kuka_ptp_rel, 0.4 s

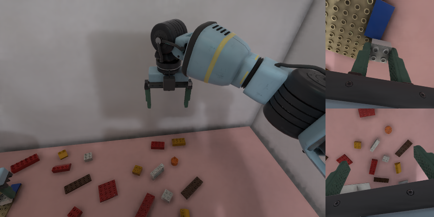R joints 114 5 -79 58 -94 101 -128, 590 -34 312, -1 0 -100, 0 -100 0, 110. L joints 111 74 -123 88 92 -57 31, 425 530 53, 0 -1 -100, 30 -95 1, 31. Torso joints 449. Base. Camera 174 -3 633, 77 -3 -63, -3 -100 0

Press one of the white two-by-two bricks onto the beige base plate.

R: PTP_REL {A1 0.01, A2 0.06, A3 0.01, A4 0.07, A5 0.01, A6 0.00, A7 0.02}
L: PTP_REL {A1 -7.27, A2 -3.39, A3 5.01, A4 -23.19, A5 12.37, A6 -0.73, A7 -30.04}
L: GRIP(1.5)
